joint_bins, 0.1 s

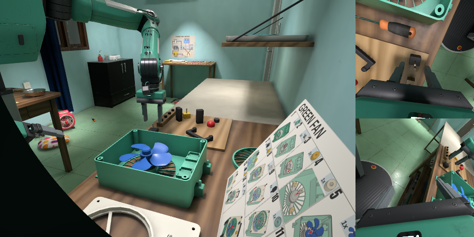R joints -20 6 -17 126 -126 91 -121, 268 -3 863, -13 81 -57, 60 52 61, 110. L joints 68 72 -106 121 62 -63 -18, 395 364 845, 0 0 -100, -96 -26 0, 52. Torso joints 729. Base. Camera 864 -256 1153, -46 81 -37, 87 49 -1

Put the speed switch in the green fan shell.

128 128 128 128 128 128 128 255 125 126 127 126 126 131 129 121 128 128 128 128
